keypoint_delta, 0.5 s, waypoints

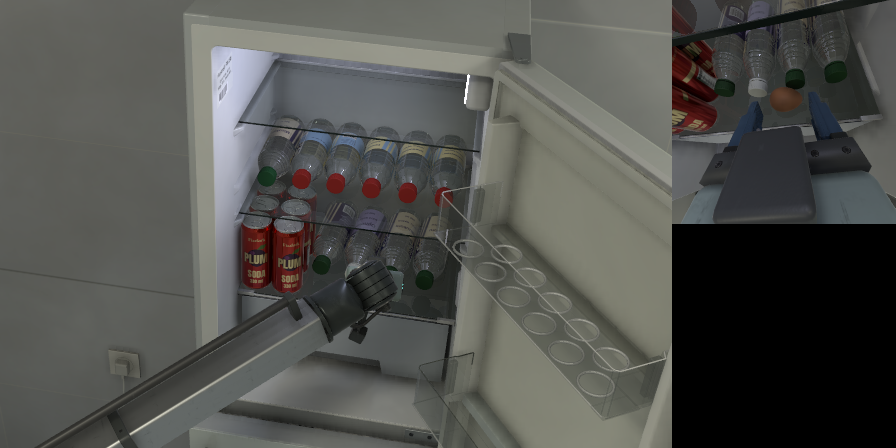R 122 996 1365, 10 56 82, 99 1 -13, 67. Camera 2223, 3 54 84, 100 -5 0

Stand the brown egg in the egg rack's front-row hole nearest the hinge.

R504531528499503496499502497
